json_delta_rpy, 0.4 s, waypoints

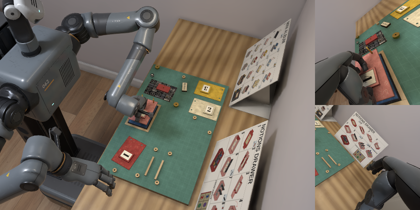R 440 -302 305, -1 0 -100, 97 25 0, 96, tips 17 -13 122, 29 106 123, 6 107 125, -18 107 121. L 395 135 53, 0 -1 -100, 20 -98 0, 23, tips 17 -19 108, 26 -74 108, 6 -44 64, -13 -42 57. Base. Camera 760 -568 1205, -22 55 -81, 93 38 0

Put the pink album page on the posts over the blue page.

{"right": {"position": {"x": -0.3, "y": 0.2, "z": 0.1}, "thumb": {"thumb_x": 0.0, "thumb_y": 0.1, "thumb_z": 0.0}}, "left": {"position": {"x": -1.0, "y": 0.0, "z": -20.1}, "rotation": {"roll": -0.4, "pitch": -0.2, "yaw": -0.1}, "grip": 0.09, "thumb": {"thumb_x": 1.2, "thumb_y": -6.8, "thumb_z": -1.4}, "index": {"index_x": 0.0, "index_y": 6.8, "index_z": -1.7}, "middle": {"middle_x": 0.0, "middle_y": 0.0, "middle_z": -0.1}, "ring": {"ring_x": 0.2, "ring_y": 0.7, "ring_z": 0.7}}}
